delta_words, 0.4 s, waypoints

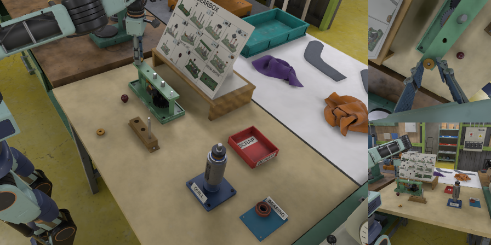R -155 681 1052, 0 100 0, -9 0 -100, 37. Base. Camera 826, 3 71 70, 100 -5 0

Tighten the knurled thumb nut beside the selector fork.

R right 1 ccw 51 B500499500
